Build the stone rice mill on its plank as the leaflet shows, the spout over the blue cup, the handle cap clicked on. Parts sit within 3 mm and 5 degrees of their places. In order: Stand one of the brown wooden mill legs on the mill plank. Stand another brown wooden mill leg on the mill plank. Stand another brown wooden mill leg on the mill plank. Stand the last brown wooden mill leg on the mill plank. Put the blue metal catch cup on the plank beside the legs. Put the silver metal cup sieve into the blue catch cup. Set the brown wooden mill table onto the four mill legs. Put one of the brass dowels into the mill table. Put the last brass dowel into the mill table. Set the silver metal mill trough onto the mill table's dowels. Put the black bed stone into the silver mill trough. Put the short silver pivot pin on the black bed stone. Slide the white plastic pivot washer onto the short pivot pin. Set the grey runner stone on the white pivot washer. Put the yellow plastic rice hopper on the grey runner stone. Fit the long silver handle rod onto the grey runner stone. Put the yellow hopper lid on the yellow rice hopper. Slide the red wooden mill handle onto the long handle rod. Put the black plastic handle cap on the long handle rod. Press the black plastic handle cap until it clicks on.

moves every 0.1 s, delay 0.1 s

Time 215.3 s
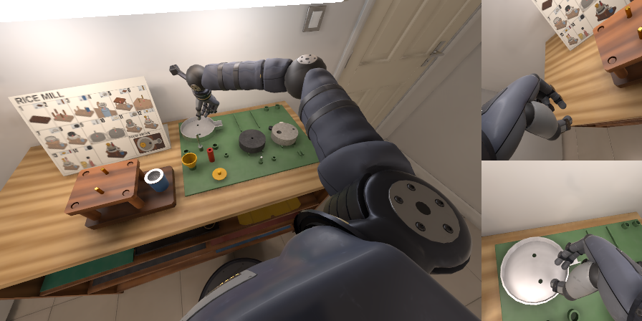C552 R462608406463593496545522587024t515527625i523566626m506566625r490540566l478539560e540547351 L374589272485598490555500417001t516466622i516442623m506457573r490460565l478461558e374555182 E466552

R510518535500517504500 L518502554497514505500
R510522531500516504500 L518502553498514505500
R506522521501513504500 L520502553499515506500
R503520511501509502500 L521502552499515506500
R502512504 L522502551499515506500
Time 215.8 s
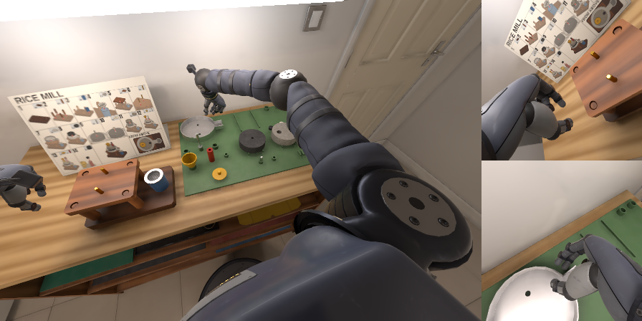C552 R466618421457590507566526571024t515527625i523566626m506566625r490540566l478539560e532555350 L384590300473596491531499405012t515473625i515434626m506457574r490460566l478461560e371560213 E466552

L523502551499515505500
L525503550500515505500
L526502550500515506500e513499545
L526502549500515506500e515496543
R500500500 L527502549501515506500
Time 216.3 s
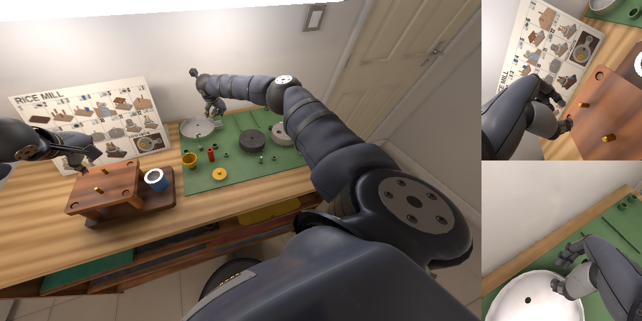C552 R467621422457590508567525570024t515527625i523566626m506566625r490540566l478539560e532556350 L396592328462592497504499400012t515473625i515434626m506457574r490460566l478461560e378561239 E466552

L528503548502515505500
L528503548502515505500
L529504547502515505500
L530505546502515505500
L531507545502515506500
